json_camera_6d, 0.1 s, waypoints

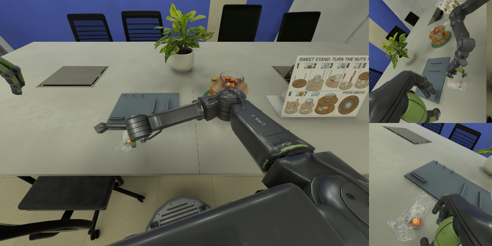R -227 65 552, -29 67 68, -24 -74 63, 34, tips 16 12 115, 16 78 111, 6 43 74, -10 40 66, -21 39 60. L -408 -69 273, 0 64 77, -72 54 -45, 29, tips 15 -25 125, 24 -68 125, 7 -69 125, -10 -40 66, -21 -39 59. Base. Head -16 50. Camera 506, 0 -64 -77
{"right": {"position": [-0.227, 0.065, 0.552], "rotation": [-0.927, -0.019, -0.375, -0.238, -0.741, 0.627], "gripper": 0.034, "thumb": [0.016, 0.012, 0.115], "index": [0.016, 0.078, 0.111], "middle": [0.006, 0.043, 0.074], "ring": [-0.010, 0.040, 0.066], "little": [-0.021, 0.039, 0.060]}, "left": {"position": [-0.408, -0.069, 0.273], "rotation": [0.698, 0.554, -0.453, -0.716, 0.536, -0.447], "gripper": 0.029, "thumb": [0.015, -0.025, 0.125], "index": [0.024, -0.068, 0.125], "middle": [0.007, -0.069, 0.125], "ring": [-0.010, -0.040, 0.066], "little": [-0.021, -0.039, 0.059]}, "base": [0.000, 0.000, 0.000], "head": [-0.272, 0.879]}

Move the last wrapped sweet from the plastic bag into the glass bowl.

{"right": {"position": [-0.249, 0.074, 0.560], "rotation": [-0.894, -0.091, -0.438, -0.231, -0.744, 0.627], "gripper": 0.017, "thumb": [0.017, 0.023, 0.107], "index": [0.017, 0.070, 0.108], "middle": [0.006, 0.043, 0.074], "ring": [-0.010, 0.040, 0.066], "little": [-0.021, 0.038, 0.059]}, "left": {"position": [-0.408, -0.070, 0.273], "rotation": [0.704, 0.553, -0.446, -0.710, 0.540, -0.452], "gripper": 0.029, "thumb": [0.016, -0.025, 0.124], "index": [0.024, -0.068, 0.125], "middle": [0.007, -0.069, 0.125], "ring": [-0.010, -0.039, 0.065], "little": [-0.021, -0.039, 0.058]}, "base": [0.000, 0.000, 0.000], "head": [-0.264, 0.879]}
